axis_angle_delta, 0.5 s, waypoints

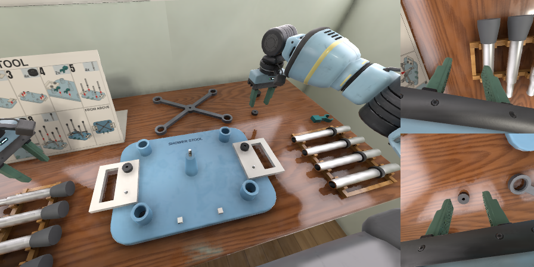R 660 -353 86, -2 0 -100, 0 100 0, 50. L 542 348 88, -1 -1 -100, -95 32 0, 50. Base. Camera 239 -19 443, 65 -16 -74, -24 -97 0

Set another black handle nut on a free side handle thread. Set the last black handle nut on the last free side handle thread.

right position: 1.8 -1.4 -2.7; rotation: -0.05 -0.08 1.00 7.7
left position: 1.9 14.4 0.1; rotation: 0.01 0.00 1.00 42.4
base: 0.0 0.0 0.0
